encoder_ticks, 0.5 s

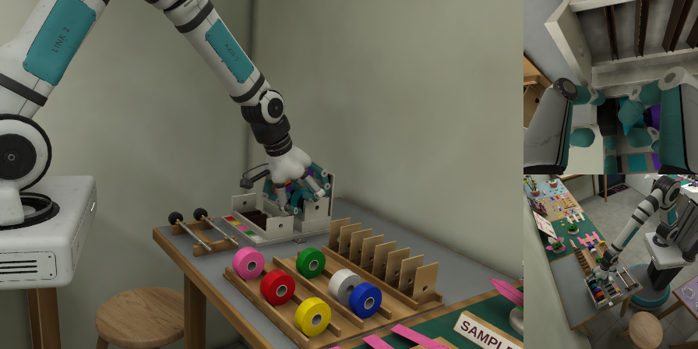R joints -24 24 114 -9 16 -14, 606 235 66, 43 14 -89, 59 70 40, 55, tips 0 -25 141, 25 -8 109, 16 22 109, -32 44 147, -26 -9 108. Torso joints 593. Base. Camera 300 -808 448, 19 94 -28, 98 -18 4
1771,2316,3343,1941,2228,1884,55,0,-25,141,25,-8,109,16,22,109,-32,44,147,-26,-9,108,593,0,0,2048

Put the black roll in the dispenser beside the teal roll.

1772,2314,3343,1943,2229,1882,65,0,-37,146,25,-8,109,16,22,109,-32,46,147,-26,-9,108,593,0,0,2048
